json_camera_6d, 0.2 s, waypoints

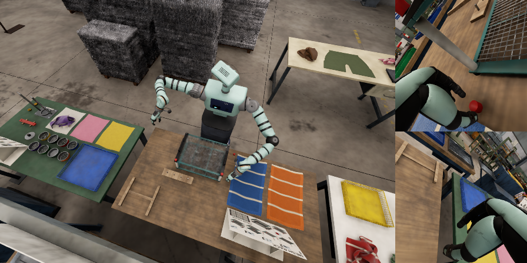R -320 -69 1258, -2 54 84, -77 53 -36, 21, tips 13 16 105, 13 63 105, 5 37 62. L 254 382 1288, -2 53 84, 80 -50 34, 17, tips 13 -19 104, 13 -60 105, 5 -37 62. Base. Camera 2125, 2 -53 -85
{"right": {"position": [-0.320, -0.069, 1.258], "rotation": [0.638, 0.658, -0.400, -0.770, 0.528, -0.358], "gripper": 0.021, "thumb": [0.013, 0.016, 0.105], "index": [0.013, 0.063, 0.105], "middle": [0.005, 0.037, 0.062]}, "left": {"position": [0.254, 0.382, 1.288], "rotation": [-0.606, -0.680, 0.413, 0.795, -0.502, 0.340], "gripper": 0.017, "thumb": [0.013, -0.019, 0.104], "index": [0.013, -0.060, 0.105], "middle": [0.005, -0.037, 0.062]}, "base": [0.000, 0.000, 0.000]}

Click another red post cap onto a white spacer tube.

{"right": {"position": [-0.320, -0.069, 1.258], "rotation": [0.638, 0.659, -0.400, -0.770, 0.528, -0.358], "gripper": 0.021, "thumb": [0.013, 0.016, 0.105], "index": [0.013, 0.062, 0.105], "middle": [0.005, 0.037, 0.062]}, "left": {"position": [0.254, 0.387, 1.294], "rotation": [-0.606, -0.680, 0.413, 0.795, -0.502, 0.339], "gripper": 0.011, "thumb": [0.013, -0.021, 0.104], "index": [0.013, -0.058, 0.105], "middle": [0.006, -0.037, 0.062]}, "base": [0.000, 0.000, 0.000]}
